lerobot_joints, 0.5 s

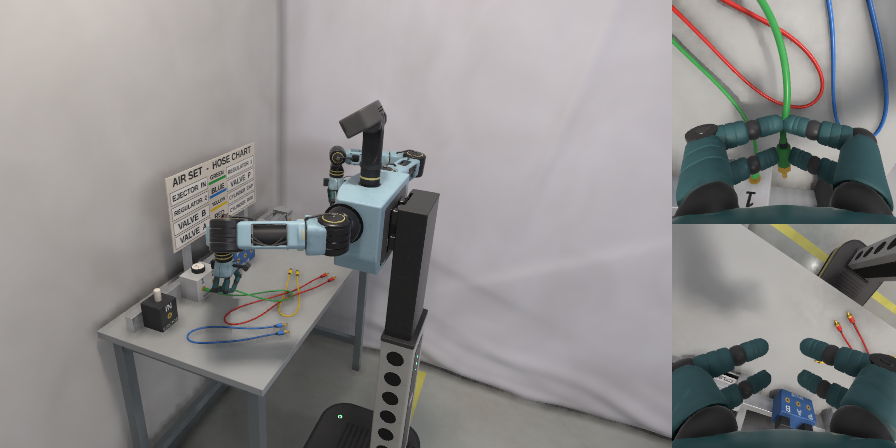R joints 91 105 -87 129 -88 93 84, 319 -411 240, 0 0 -100, -50 87 0, 26, tips 19 -21 109, 19 22 109, -19 21 109, -19 -21 109. L joints 91 30 -117 87 -85 65 154, 487 137 83, -5 -1 -100, -15 99 0, 0, tips 19 6 108, 19 -8 108, -19 -11 107, -19 11 107. Torso joints 805. Base. Camera -320 1239 971, 32 -85 -42, -93 -38 4
{"right_j1.pos": 91.1, "right_j2.pos": 104.8, "right_j3.pos": -87.2, "right_j4.pos": 128.9, "right_j5.pos": -87.8, "right_j6.pos": 93.0, "right_j7.pos": 84.4, "right_grip.pos": 23, "right_thumb_x.pos": 18.6, "right_thumb_y.pos": -20.9, "right_thumb_z.pos": 109.2, "right_index_x.pos": 18.6, "right_index_y.pos": 21.5, "right_index_z.pos": 109.2, "right_middle_x.pos": -18.6, "right_middle_y.pos": 21.1, "right_middle_z.pos": 109.0, "right_ring_x.pos": -18.6, "right_ring_y.pos": -20.8, "right_ring_z.pos": 109.1, "left_j1.pos": 91.2, "left_j2.pos": 30.1, "left_j3.pos": -116.6, "left_j4.pos": 87.2, "left_j5.pos": -84.7, "left_j6.pos": 65.2, "left_j7.pos": 153.7, "left_grip.pos": 0, "left_thumb_x.pos": 18.6, "left_thumb_y.pos": 6.0, "left_thumb_z.pos": 107.8, "left_index_x.pos": 18.6, "left_index_y.pos": -7.9, "left_index_z.pos": 107.9, "left_middle_x.pos": -18.6, "left_middle_y.pos": -11.3, "left_middle_z.pos": 107.0, "left_ring_x.pos": -18.6, "left_ring_y.pos": 11.2, "left_ring_z.pos": 107.0, "t1.pos": 804.7, "forward.pos": 0.0, "left.pos": 0.0, "turn_left.pos": 0.0}

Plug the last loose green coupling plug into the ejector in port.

{"right_j1.pos": 90.9, "right_j2.pos": 104.7, "right_j3.pos": -87.4, "right_j4.pos": 128.9, "right_j5.pos": -88.0, "right_j6.pos": 92.8, "right_j7.pos": 84.4, "right_grip.pos": 24, "right_thumb_x.pos": 18.6, "right_thumb_y.pos": -21.6, "right_thumb_z.pos": 109.4, "right_index_x.pos": 18.6, "right_index_y.pos": 21.5, "right_index_z.pos": 109.3, "right_middle_x.pos": -18.6, "right_middle_y.pos": 21.0, "right_middle_z.pos": 109.1, "right_ring_x.pos": -18.6, "right_ring_y.pos": -20.7, "right_ring_z.pos": 109.2, "left_j1.pos": 100.1, "left_j2.pos": 40.0, "left_j3.pos": -117.5, "left_j4.pos": 98.2, "left_j5.pos": -85.2, "left_j6.pos": 68.3, "left_j7.pos": 152.4, "left_grip.pos": 0, "left_thumb_x.pos": 18.6, "left_thumb_y.pos": -7.6, "left_thumb_z.pos": 95.3, "left_index_x.pos": 18.6, "left_index_y.pos": 11.8, "left_index_z.pos": 88.1, "left_middle_x.pos": -18.6, "left_middle_y.pos": 8.1, "left_middle_z.pos": 89.1, "left_ring_x.pos": -18.6, "left_ring_y.pos": -7.9, "left_ring_z.pos": 89.2, "t1.pos": 806.2, "forward.pos": -0.1, "left.pos": 0.1, "turn_left.pos": 0.0}
